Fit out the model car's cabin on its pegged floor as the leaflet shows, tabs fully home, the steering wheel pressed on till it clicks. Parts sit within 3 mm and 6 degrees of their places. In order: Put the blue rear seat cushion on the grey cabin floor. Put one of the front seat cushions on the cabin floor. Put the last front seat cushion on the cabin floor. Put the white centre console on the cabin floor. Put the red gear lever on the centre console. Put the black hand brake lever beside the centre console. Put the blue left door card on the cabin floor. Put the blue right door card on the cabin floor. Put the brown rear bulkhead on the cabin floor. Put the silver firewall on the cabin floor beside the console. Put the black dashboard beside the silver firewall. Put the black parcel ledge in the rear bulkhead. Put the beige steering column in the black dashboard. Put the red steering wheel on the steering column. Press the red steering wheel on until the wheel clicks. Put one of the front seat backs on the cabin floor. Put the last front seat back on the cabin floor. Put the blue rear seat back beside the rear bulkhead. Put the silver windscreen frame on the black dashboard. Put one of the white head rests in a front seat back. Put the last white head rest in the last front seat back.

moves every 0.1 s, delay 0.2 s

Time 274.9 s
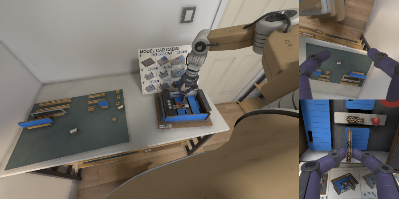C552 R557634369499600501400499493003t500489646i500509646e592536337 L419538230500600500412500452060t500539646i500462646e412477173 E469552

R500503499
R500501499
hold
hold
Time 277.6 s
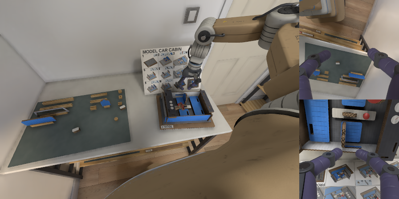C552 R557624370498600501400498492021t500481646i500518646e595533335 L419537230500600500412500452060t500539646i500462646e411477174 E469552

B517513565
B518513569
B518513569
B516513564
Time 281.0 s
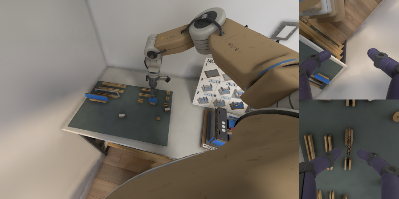C552 R511637371500600500480500402024t500480646i500520646e548538342 L420538230500600500412500452060t500539646i500462646e412477173 E469552

R501514499
R501510499
R501505498
hold
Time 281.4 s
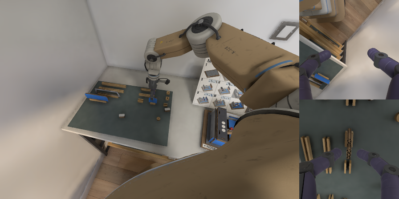C552 R511642371500600500480500402024t500480646i500520646e547541341 L420538230500600500412500452060t500539646i500462646e412477173 E469552

R501499499
hold
Rt500505500i500495500
hold
Rt500505500
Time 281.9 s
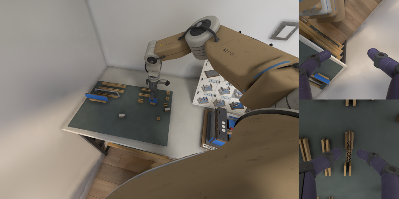C552 R511643371500600500480500402024t500480646i500520646e547542341 L420538230500600500412500452060t500539646i500462646e412477173 E469552

Rt500505500i500495500
Rt500505500i500495500
Rt500505500i500495500
Rt500505500i500495500
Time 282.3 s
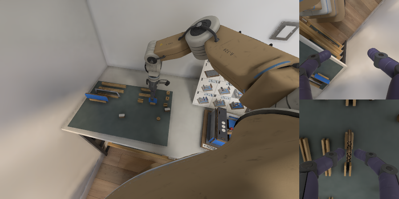C552 R511643371500600500480500402013t500486646i500515647e547542341 L420538230500600500412500452060t500539646i500462646e412477173 E469552

Rt500502500i500498500
Rt500502499i500495498
Rt500505497i500490495
R500497499t500506497
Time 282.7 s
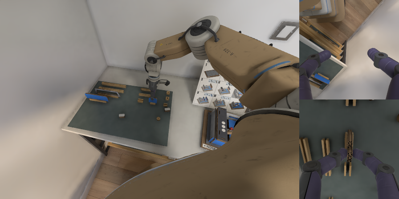C552 R511643371500600500480500402005t500490646i500512647e547542341 L420538230500600500412500452060t500539646i500462646e412477173 E469552

R500490499t500507497i500490496
R501480499
R501468499
R501461498
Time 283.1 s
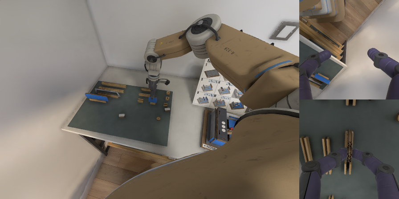C552 R511641371500600500480500402003t500490646i500510646e547541341 L420538230500600500412500452060t500539646i500462646e412477173 E469552

R501457498
R501457499
R501462499
R501470499
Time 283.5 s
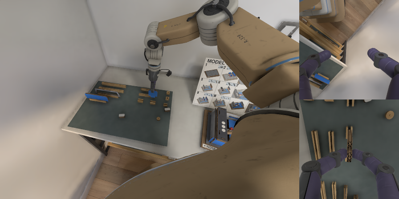C552 R511624371499600500480500402003t500490646i500510646e551531342 L420538230500600500412500452060t500539646i500462646e412477173 E469552

R501478499
R501486499
R501493499
hold
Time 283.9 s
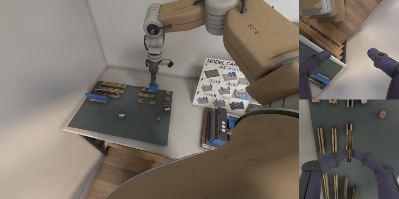C552 R511612371500600500480500402003t500490646i500510646e553523341 L420538230500600500412500452060t500539646i500462646e412477173 E469552

hold
B499500499
B494497491
B483492476
B471486460
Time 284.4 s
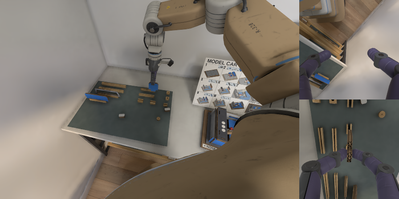C552 R511612371500600500480500402003t500490646i500510646e553523341 L420538230500600500412500452060t500539646i500462646e412477173 E469552

B461482446
B456480437
B453479434
B454480436
